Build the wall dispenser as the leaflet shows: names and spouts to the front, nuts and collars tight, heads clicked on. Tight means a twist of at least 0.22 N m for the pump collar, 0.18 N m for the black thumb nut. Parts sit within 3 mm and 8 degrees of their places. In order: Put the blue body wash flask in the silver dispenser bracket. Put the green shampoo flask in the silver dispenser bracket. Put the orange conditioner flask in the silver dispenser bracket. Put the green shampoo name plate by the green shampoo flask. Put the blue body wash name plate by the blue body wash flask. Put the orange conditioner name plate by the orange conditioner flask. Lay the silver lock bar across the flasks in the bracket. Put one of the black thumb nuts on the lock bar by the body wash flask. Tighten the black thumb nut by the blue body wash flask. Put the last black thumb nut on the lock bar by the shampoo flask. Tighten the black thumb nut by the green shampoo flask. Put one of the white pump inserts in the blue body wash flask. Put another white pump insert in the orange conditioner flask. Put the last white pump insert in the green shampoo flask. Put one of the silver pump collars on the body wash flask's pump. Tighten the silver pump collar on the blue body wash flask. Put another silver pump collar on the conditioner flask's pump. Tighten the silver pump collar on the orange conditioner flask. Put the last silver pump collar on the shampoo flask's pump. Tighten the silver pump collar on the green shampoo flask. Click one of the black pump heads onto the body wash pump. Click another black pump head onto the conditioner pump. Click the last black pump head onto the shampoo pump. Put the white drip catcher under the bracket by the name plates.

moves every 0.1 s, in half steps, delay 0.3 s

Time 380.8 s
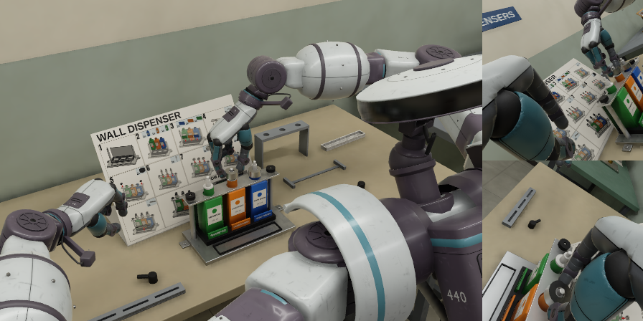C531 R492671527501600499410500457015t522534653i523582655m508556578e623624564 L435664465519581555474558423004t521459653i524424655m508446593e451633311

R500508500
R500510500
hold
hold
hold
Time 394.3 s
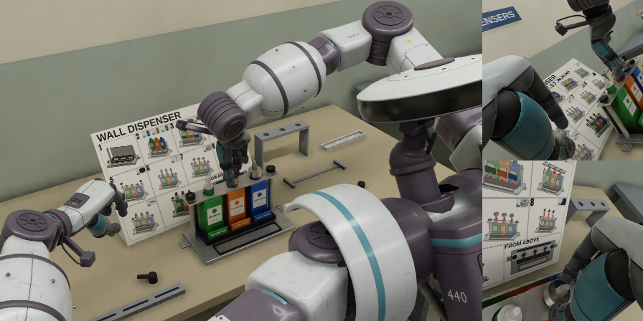C531 R494674526499600500551501586014t521534653i523581655m509556579e579590544 L435664465519581555474558423004t521459653i524424655m508446593e451633311

Re493496494
hold
hold
R498502501497498499500t502510498i501491498
R496502501497496499500t501504499i500496499
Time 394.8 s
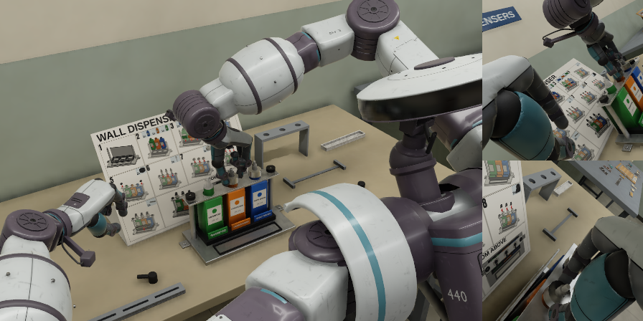C531 R494674526500600501574500567014t521533653i523581655m509556579e573586539 L435664465519581555474558423004t521459653i524424655m508446593e451633311

R498500501498494501500t500499500i500500499
R498502501500486500500i500501500
R499502503500452500500t500499500
R501500502498416501500t500499500e554482518
R503498501499400503500t500497500i500501500
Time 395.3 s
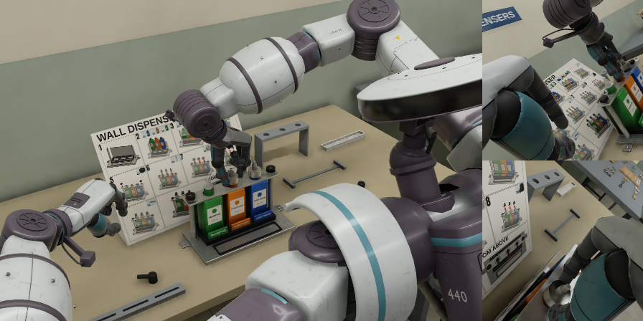C531 R494674526500600500570500571017t520532653i523583655m509556579e574586539 L435664465519581555474558423004t521459653i524424655m508446593e451633311

R504498500499396503500t500495500i499503500e590514545
R503498501499396503500e604542559
R499500503499396503500t500499500i500502499
R498502505499396503500t500502500m500500501e615532544
R499500503497396503500t501502500i500501500m500499507
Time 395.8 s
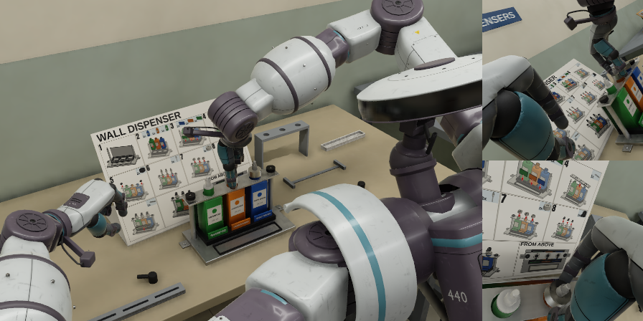C531 R494674526502600500480501598023t520527653i522586655m509556579e593588548 L435664465519581555474558423004t521459653i524424655m508446593e451633310

R500498500497402503500m500500507e604542531
R499500503497410503500m500500507
R499500503497418503500m500500507e569540519
R497502503496426501500i500499500m500498505
R498500501496430501500m500499504
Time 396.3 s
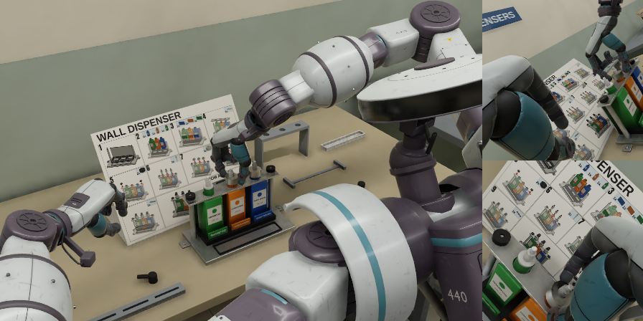C531 R493674526502600501414501552022t521529653i522587655m509555586e618597557 L435664465519581555474558423004t521459653i524424655m508446593e451633311

R497500499494432502500
R498500501494434502500m500501502e511550513
R499500503496434501500
R498500501496432500500
R497500499496430500500
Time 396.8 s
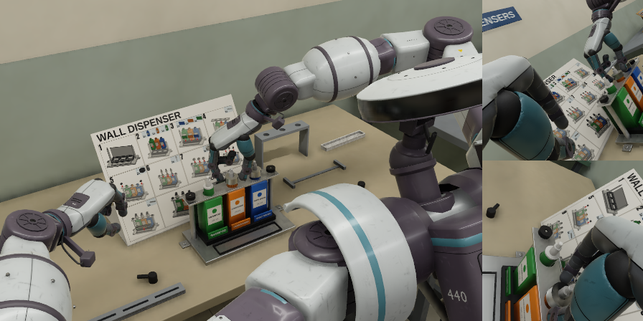C531 R493674526500600501402500483021t521529653i522587655m509554592e626608561 L435664465519581555474558423004t521459653i524424655m508446593e451633311

R496502501497426499500e456568508
R496500501497442499500
R497500499497472499500
R499500498497492499500
hold
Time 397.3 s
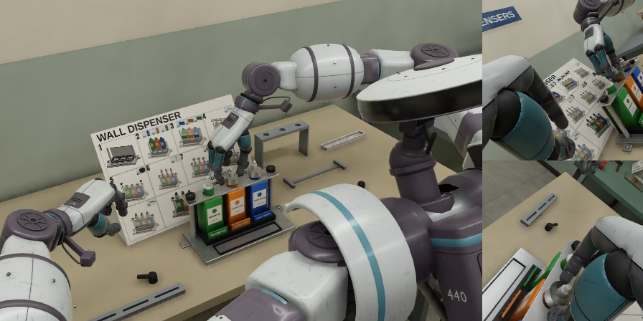C531 R492674527500600500425500434021t521529653i522587655m509555593e618625563 L435664465519581555474558423004t521459653i524424655m508446593e451633311

R502500499
R502500499502502499500t500503500i500496500
R502500499502506499500t500504500i500494500
R504500499502524499500t500504500i501494500
R504500499502548499500t500499500i501494500e537452497
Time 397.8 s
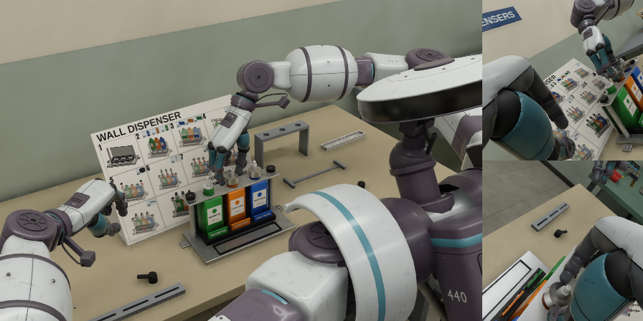C531 R492674526500600500427500431020t521530653i522586655m509555593e618625563 L435664465519581555474558423004t521459653i524424655m508446593e451633311

R504500499500566500500t501503500i501496499m500500499
R502500499501570502500t502508499i501492498m500500496
R502500499503568501500t502513497i501490496e522424485
R503500501503566501500i501490497m500500496
R503500501501566504500t502513497i502488497m500500496
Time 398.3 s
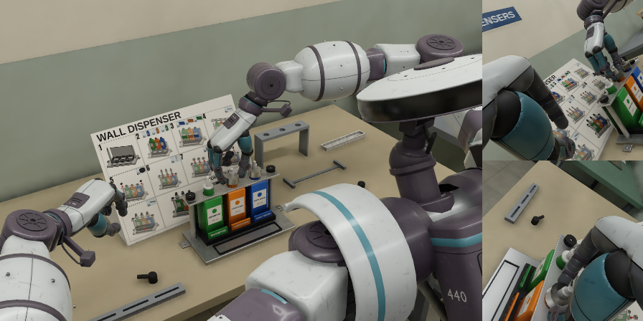C531 R493674526501600500405501469016t521531653i523581655m509555592e625614562 L435664465519581555474558423004t521459653i524424655m508446593e451633311

R503498501501568504500m500500496e495494498
R503498501503570501500m500500496e480514503
R503500501503574501500
R502498499503580501500t502511498m500500496e446470488
R502498499503586501500e426460481
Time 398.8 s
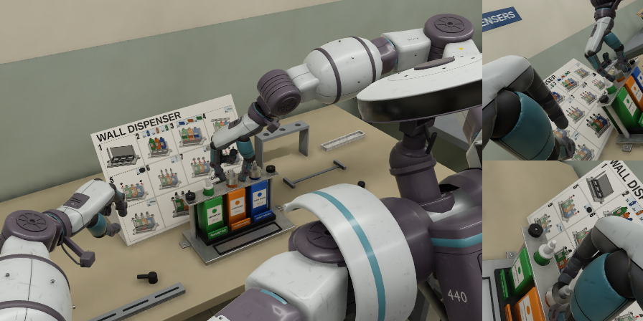C531 R494675526501600499405501530014t521533653i524581655m509555585e624605560 L435664465519581555474558423004t521459653i524424655m508446593e451633311

R503500497504594499500m500500496e407456475
R503500497504602499500
R503500497503604497500e386468464
R503500497503604497500
R502500495503606497500e393484460
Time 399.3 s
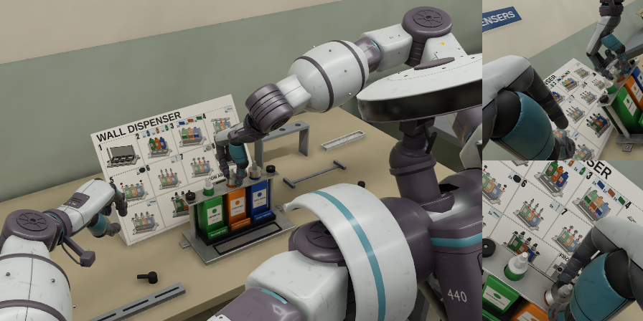C531 R494675526499600499458501591014t522534653i524582655m509555580e605597556 L435664465519581555474558423004t521459653i524424655m508446593e451633311

R500500496502606495500e399466448
R500502496502604495500e408450439
R500502496502600495500e423448437
R499500498500566496500e452468458
hold
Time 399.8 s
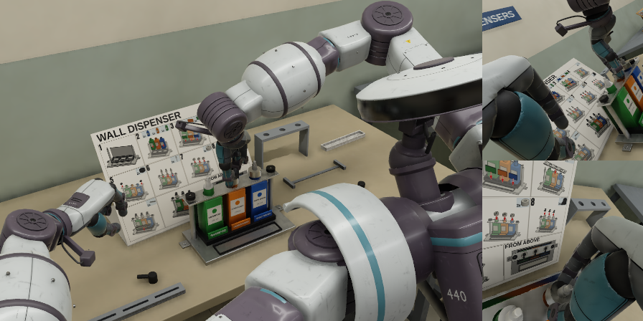C531 R494675526499600500559501580014t523533653i524581655m509555579e579590544 L435664465519581555474558423004t521459653i524424655m508446593e451633311

hold
Rt500509498i501489497m500501499
Rt500508498i500491498
Rt500504499i500497499m499500500
R502502499500496500500t500501500i500501500m500499501
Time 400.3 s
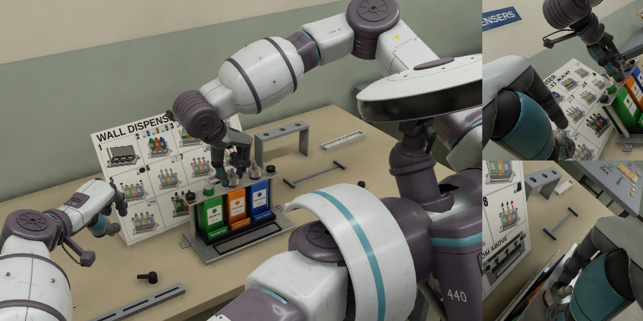C531 R494674526500600500574500567015t522533653i524581655m509555579e573585538 L435664465519581555474558423004t521459653i524424655m508446593e451633311

R502502499500492500500t500499500
R502500499500486500500i500501500
R502500499500452500500t500499500i500501500
R501500502500412500500t500498500i500503500e556478517
R503498501499392503500t500496500i500504500
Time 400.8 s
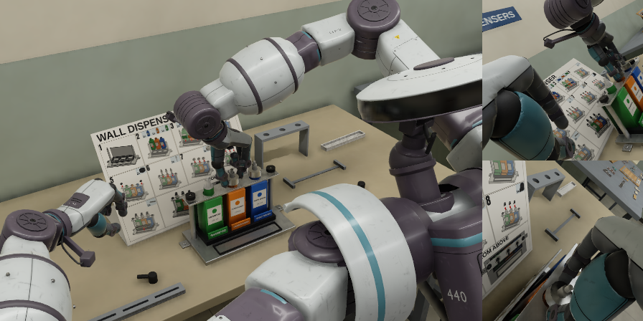C531 R494675526500600500570500571017t522531653i523583655m509555579e574585539 L435664465519581555474558423004t521459653i524424655m508446593e451633311

R503496501499386503500t500497500i500503500e600490537
R501498502499384503500t499500500m500499505
R499498503499386503500i499500500m500499508e620516544
R497498503499392503500m500499509
R497496503497396503500m499501508e613538538
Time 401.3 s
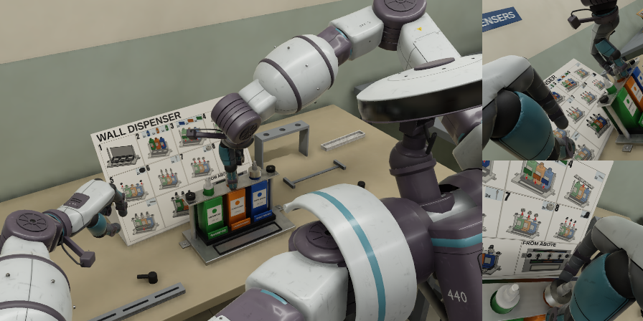C531 R495675526502600500473500596022t522528653i523587655m509554582e594583546 L435664465519581555474558423004t521459653i524424655m508446593e451633311

R499498503497406503500m500500503
R499500503497418503500m500500503e576528520
R498500501497426503500m500500502e556516511
R496498501496430501500
R496498501496434501500
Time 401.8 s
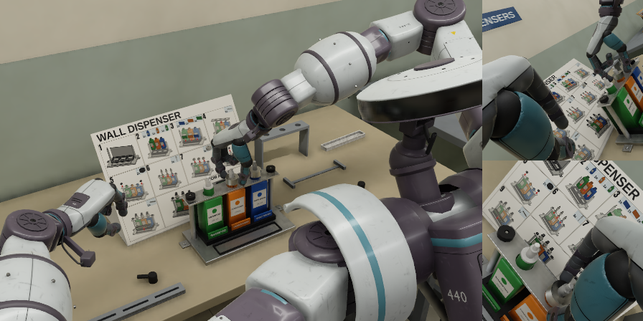C531 R494675526502600501409501541021t521529653i522587655m509553591e619590555 L435664465519581555474558423004t521459653i524424655m508446593e451633310

R498500501496436501500
R499498503496438501500
R498498501496436501500
R496498501496434501500
R496500501497434499500e477578517
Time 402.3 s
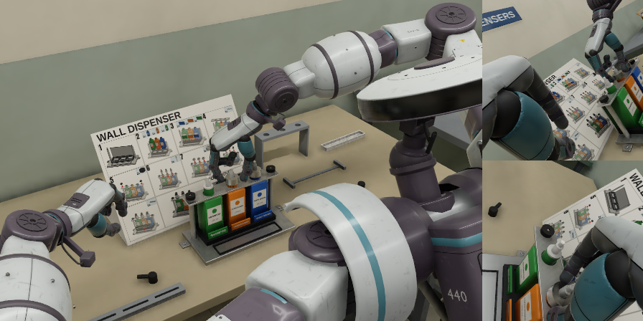C531 R493674526501600501401501483021t521529653i522587655m509554592e625600559 L435664465519581555474558423004t521459653i524424655m508446593e451633311

R496500501497442499500
R498500501497466499500
hold
hold
hold
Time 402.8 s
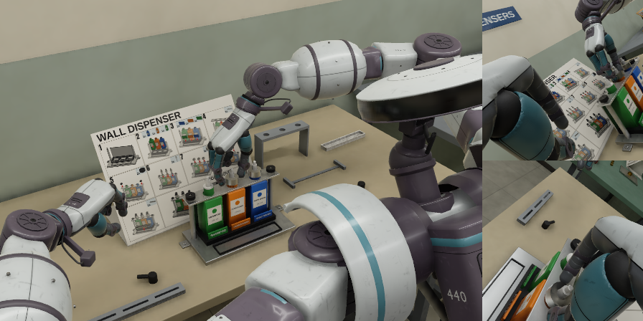C531 R492674526500600500419500442021t521529653i522587655m509554592e621617563 L435664465519581555474558423004t521459653i524424655m508446593e451633311

R498498501498504501500t500503500i500496500
R498500501499512503500t500505500i501494500e507484497
R501500502501532502500t500505500i501494500
R502500499502554499500t500499500i501494500
R503500497502564499500t501503499i500496499e523416481
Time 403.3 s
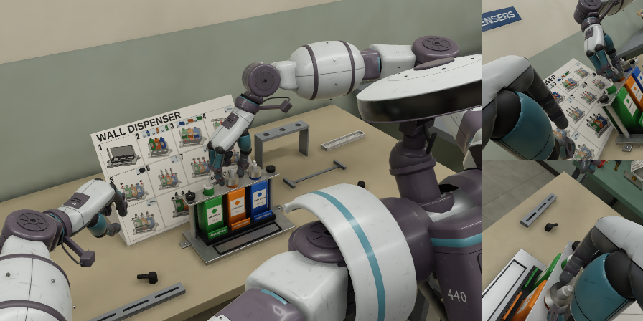C531 R492674526500600500417500445017t521531653i523584655m509554592e621616562 L435664465519581555474558423004t521459653i524424655m508446593e451633311

R501500497501564502500t502508498i501493498m500500497
R502500499501562502500t502514497i501490497m500499496
R503500501503560501500i501489497e498450484
R503500501503562501500m500500496e493494498
R502498499503570501500m500500496e482540513
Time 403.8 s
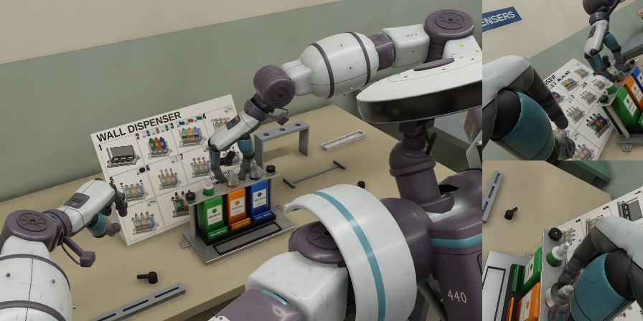C531 R493674526500600499400500495015t521532653i523581655m509554590e625597558 L435664465519581555474558423004t521459653i524424655m508446593e451633311

R503498501503578501500i502488497m500500496e465568520
R503498501501584502500m500500496e446546510
R502498499503592501500
R502498495504598499500m500500496e400474480
R502498495504606499500e385462469
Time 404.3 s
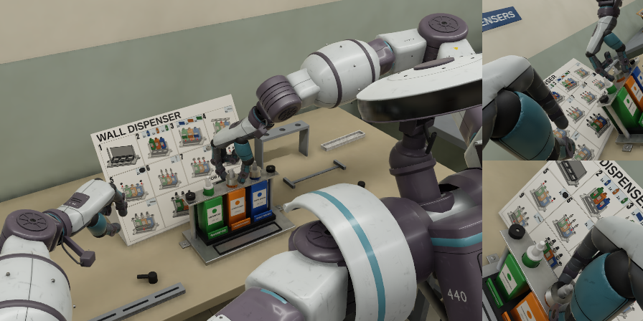C531 R494675526500600498419501558014t521533653i523581655m509553584e619605560 L435664465519581555474558423004t521459653i524424655m508446593e451633311

R502498495503602497500e384454459
R501498497503564497500m500502498
R501498497503524497500
hold
hold
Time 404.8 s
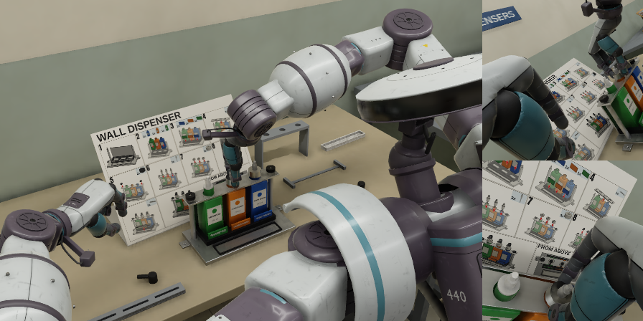C531 R494675526499600499488501599014t520533653i523581655m509554580e596598553 L435664465519581555474558423004t521459653i524424655m508446593e451633311

R502498499500498500500t503509499i501491498
R502498499500496500500t500503499i500497499
R502498499500494500500t499500500i500501500e506490498
R502496499500490500500t500499500e508492499
R500476500500482500500t500499500e520490501
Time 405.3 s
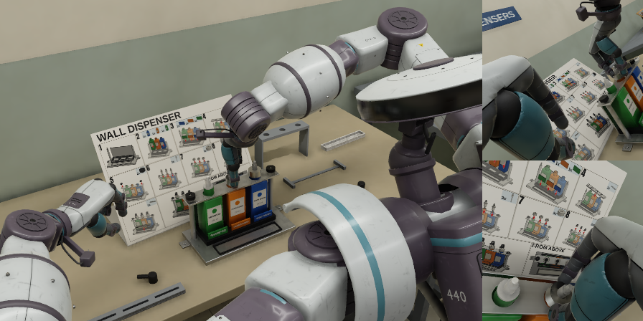C531 R494675526499600500489500599015t521533653i524582655m509555579e595598553 L435664465519581555474558423004t521459653i524424655m508446593e451633311

R501456502500474500500t500499500i500501500e532482501
R501446502500472500500t500497500i500502500
R500450500500472500500i499504500m500499506
R498468501500482500500m500498509
Rm500499510
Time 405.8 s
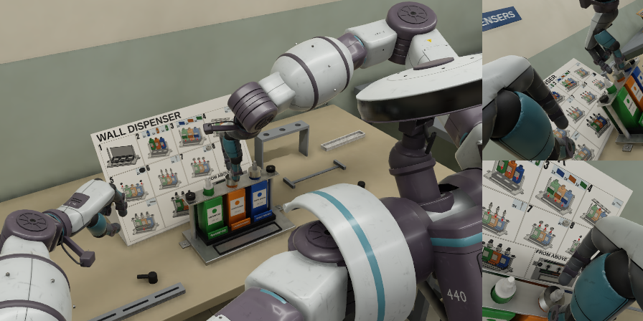C531 R494667526500600500471500596018t521531653i524584655m509555579e601594553 L435664465519581555474558423004t521459653i524424655m508446593e451633311

Rt501500500m500500507
Rm500501504
Rm500500502
R503500501t500495501i500506501m499500506
Rt500483502i502518502m499502524
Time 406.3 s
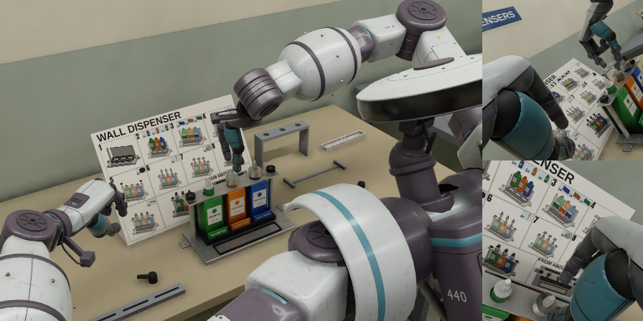C531 R494663526500600500463500593021t521529653i523587655m509554591e604593554 L435664465519581555474558423004t521459653i524424655m508446593e451633311

R500500500t500471501i505532500m497527551
Rt500464498i509533498m500567555
Rt501474497i507520497m501564535
Rt500485497i506511497m503548510
Ri503505499m502521500
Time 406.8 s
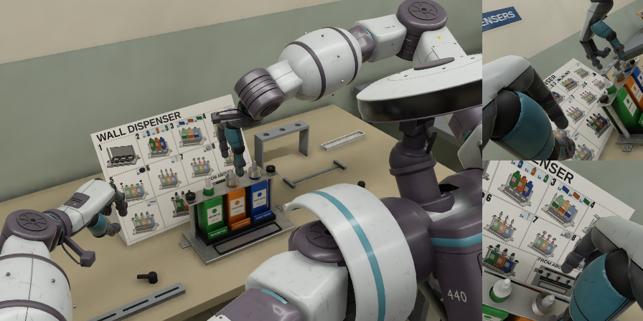C531 R494663526500600500463500593078t521501655i528619656m506580644e604593554 L435664465519581555474558423004t521459653i524424655m508446593e451633311

hold
R500500500500496500500t500506501i501494501m500497500
R499500498500476500500t500509501i500490501m500491500
R499500498497454499500t500511501i500488501m500488500e546516515
R500502500497442499500t500511500i500490500m500489500
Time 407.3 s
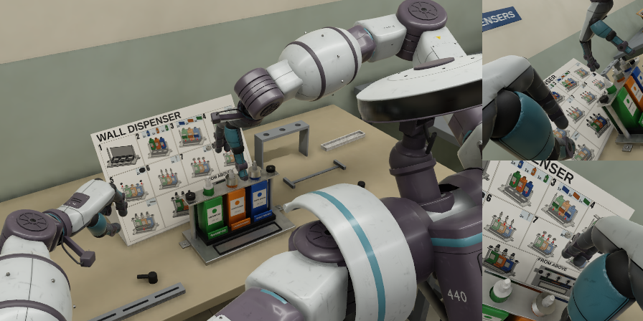C531 R494663526500600500462500593119t521488652i534628654m509629655e605593554 L435664465519581555474558423004t521459653i524424655m508446593e451633311

R501502502498440501500t500511500i500490500m500489500
R500502500499440503500t500511500i500490500m500489500e558534517
R498500501499440503500t500511500i500490500m500489500
R498500501498440501500t500511500i500489500m500489500
R499500503498440501500t500511500i500489500m500489500
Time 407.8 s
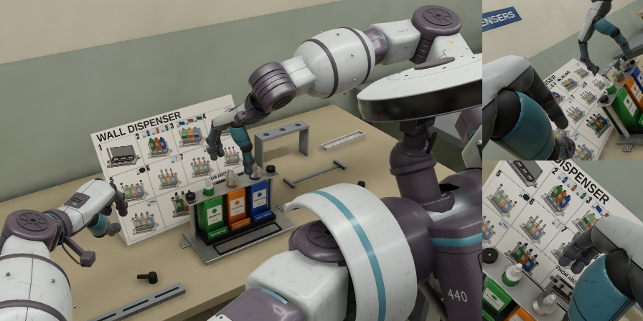C531 R494663526501600500423500563084t521506653i534610655m509610655e618599558 L435664465519581555474558423004t521459653i524424655m508446593e451633311

R501500502498440501500t500510500i500489500m500489500e534536511
R500500500498440501500t500509500i500489500m500489500
R498500501496438501500t500509500i500495500m500495500
R498502501496438500500t500508500i500495500m500495500
R498502501497440499500t501500500e493548511
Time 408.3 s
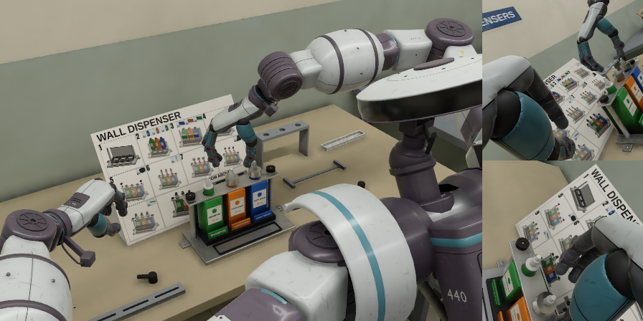C531 R494663526500600501401500513050t521522653i534592655m509593655e626608561 L435664465519581555474558423004t521459653i524424655m508446593e451633311

R498504501498442501500t501505499i500493499m500494499
R500516500498454501500t500501500i500498500m500498500
R499530498497468499500t500503500i500498500m500498500e484534504
R499536498497476499500t500508499i499497499m500496499e486532503
R498536501498478501500t499500500i500501500m500501500e486538503
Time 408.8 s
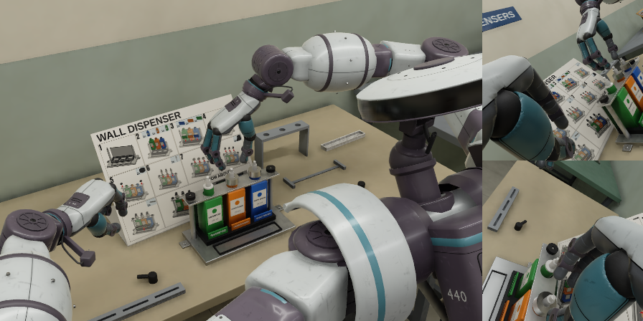C531 R493664526500600500408500462036t522529653i534585654m509586654e625622563 L435664465519581555474558423004t521459653i524424655m508446593e451633311

R500538500500478500500e488536502
R500532500500478500500
R500520500499486498500
hold
R499500498500500500500
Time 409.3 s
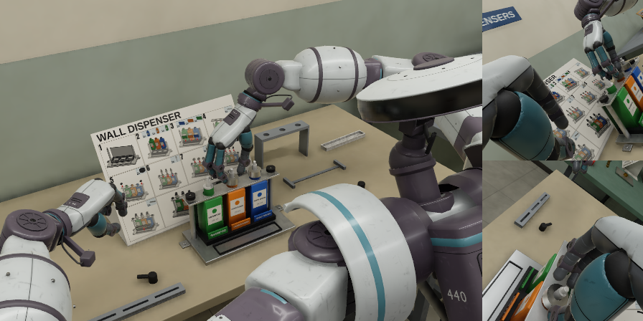C531 R493674526500600500418499443036t521530653i534586655m509586654e621630564 L435664465519581555474558423004t521459653i524424655m508446593e451633311

hold
Rt500501500i500498500m500498500
R501500502500502500500t500504500i500495500m500495500
R501500502502504499500i500495500
R500500500502506499500t500504500i500495500m500495500
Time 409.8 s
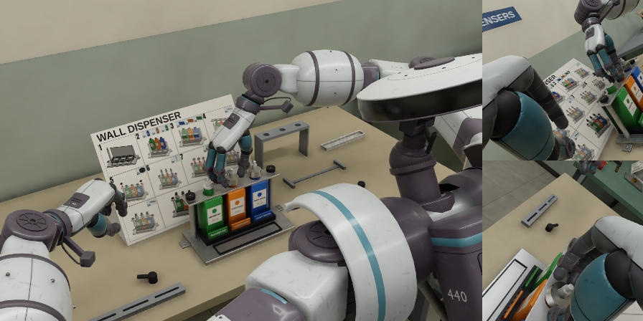C531 R493675526500600499419500441036t521530653i534586655m509586654e621631564 L435664465519581555474558423004t521459653i524424655m508446593e451633311

R499500498500510500500t500504500i500499500m500495500
R500500500500514500500t500499500m500495500
R502500499501518502500t501501500i500498500m500500499
R502500499501528502500t502514497i499492498m500495498e519476499
R502500499500540500500t503526492i498486496m499490495
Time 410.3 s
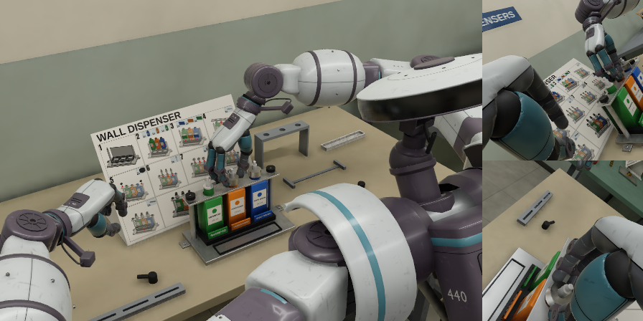C531 R493675526500600500415500448028t521533653i534582655m509580655e622630564 L435664465519581555474558423004t521459653i524424655m508446593e451633311

R502500499500544500500t505536487i497482494m499484493
R501500497501544502500i497482494e518460495
R502498499503546501500i497481494m499484494
R500498500503546501500t509533488
R500500500500546500500t511533488
